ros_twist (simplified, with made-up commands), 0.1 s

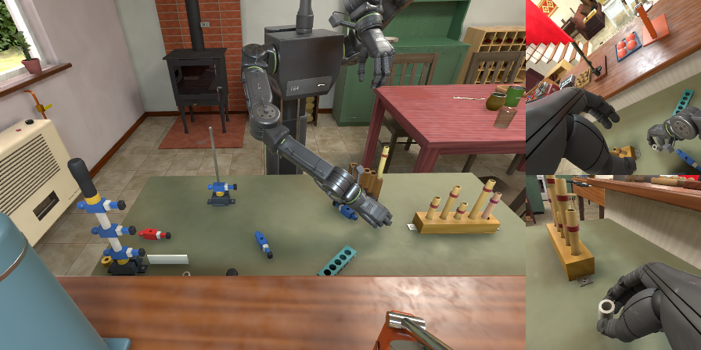R 644 3 41, -20 55 -81, 94 34 0, 14, tips 13 26 105, 20 53 105, 6 52 106, -8 34 55, -18 33 50. L 527 -45 429, 0 0 -100, -100 0 0, 45, tips 13 -11 104, 20 -68 105, 5 -68 105, -8 -34 56, -18 -33 50. Base. Camera 1115 -524 643, -78 25 -58, 32 95 -3

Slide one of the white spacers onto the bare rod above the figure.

right_twist: {linear: {x: 0.000, y: 0.000, z: 0.000}, angular: {x: 0.00, y: 0.00, z: 0.00}}
right_gripper: {position: 0.000}
right_thumb: {thumb_x: 0.000, thumb_y: 0.000, thumb_z: 0.000}
right_index: {index_x: 0.000, index_y: 0.000, index_z: 0.000}
right_middle: {middle_x: 0.000, middle_y: 0.000, middle_z: 0.000}
right_ring: {ring_x: 0.000, ring_y: 0.000, ring_z: 0.000}
right_little: {little_x: 0.000, little_y: 0.000, little_z: 0.000}
left_twist: {linear: {x: 0.000, y: 0.000, z: 0.000}, angular: {x: 0.00, y: 0.00, z: 0.00}}
left_gripper: {position: 0.045}
left_thumb: {thumb_x: 0.000, thumb_y: 0.000, thumb_z: 0.000}
left_index: {index_x: 0.000, index_y: 0.000, index_z: 0.000}
left_middle: {middle_x: 0.000, middle_y: 0.000, middle_z: 0.000}
left_ring: {ring_x: 0.000, ring_y: 0.000, ring_z: 0.000}
left_little: {little_x: 0.000, little_y: 0.000, little_z: 0.000}
cmd_vel: {linear: {x: 0.000, y: 0.000}, angular: {z: 0.00}}
